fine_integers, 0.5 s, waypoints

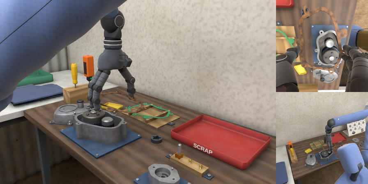R 584 -221 961, -1 1 -100, -98 21 1, 133, tips 0 -79 177, 15 77 179, -15 75 179. Camera 17 -756 1238, 76 57 -31, 60 -80 0
58389,-22120,96138,-19735,24413,243,13267,0,-7921,17714,1517,7663,17869,-1517,7530,17887

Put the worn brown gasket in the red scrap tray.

68921,-39234,96104,-16233,26863,-23,11766,0,-7176,17856,1517,7055,17982,-1517,6994,17991
